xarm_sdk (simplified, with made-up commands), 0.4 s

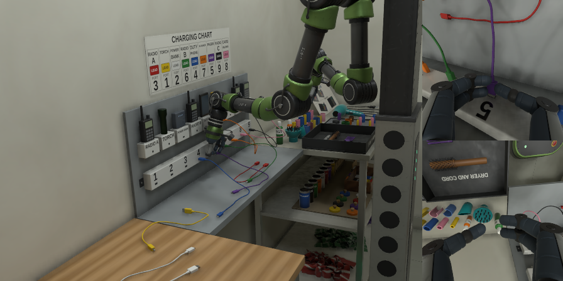R 337 -489 218, 23 1 -97, 0 100 1, 21, tips 0 -19 129, 12 19 131, -12 19 131. L 573 43 98, 20 -39 -90, 10 92 -38, 6, tips 0 11 127, 12 -10 130, -12 -14 132. Base. Camera -281 1555 646, 48 -83 -27, -87 -48 -6
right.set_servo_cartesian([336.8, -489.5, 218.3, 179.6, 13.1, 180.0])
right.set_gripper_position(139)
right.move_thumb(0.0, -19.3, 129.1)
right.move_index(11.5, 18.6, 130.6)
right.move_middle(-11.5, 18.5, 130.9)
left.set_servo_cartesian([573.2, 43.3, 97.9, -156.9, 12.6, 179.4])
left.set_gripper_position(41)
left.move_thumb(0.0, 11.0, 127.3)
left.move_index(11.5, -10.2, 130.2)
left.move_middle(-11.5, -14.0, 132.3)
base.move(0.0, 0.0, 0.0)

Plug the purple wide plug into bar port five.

right.set_servo_cartesian([337.8, -489.4, 218.1, 179.7, 13.1, 180.0])
right.set_gripper_position(141)
right.move_thumb(0.0, -19.0, 129.3)
right.move_index(11.5, 18.8, 130.5)
right.move_middle(-11.5, 18.5, 130.8)
left.set_servo_cartesian([581.9, 43.4, 99.4, -156.4, 12.8, 179.6])
left.set_gripper_position(0)
left.move_thumb(0.0, 2.0, 122.0)
left.move_index(11.5, -2.7, 126.0)
left.move_middle(-11.5, -3.2, 125.3)
base.move(0.2, 0.0, 0.0)
